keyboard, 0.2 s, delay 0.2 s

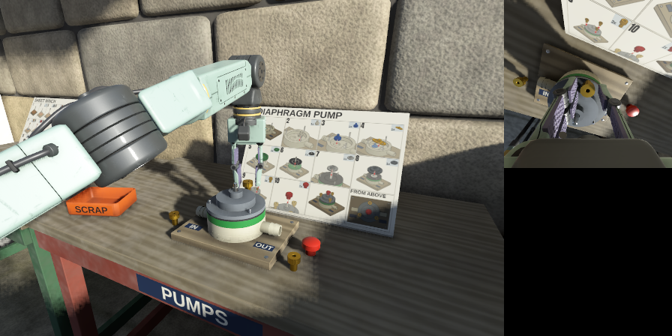R -13 250 653, 0 100 0, 100 0 -9, 36. Base. Camera 372, 0 33 95, 100 1 0

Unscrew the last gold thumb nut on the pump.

> q2 x24
